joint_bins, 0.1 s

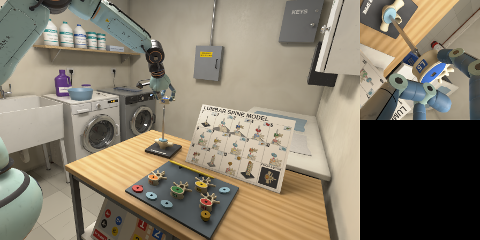R joints 32 26 90 36 41 -63, 583 -258 1124, 53 8 -85, 84 12 53, 51, tips 0 28 102, 32 16 148, -32 17 148. Torso joints 317. Base. Camera -236 -671 1314, 89 35 -30, 38 -92 6

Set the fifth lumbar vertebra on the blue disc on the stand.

128 128 129 129 127 127 64 128 128 128 128 128 128 128 128 128 128 128 128 128
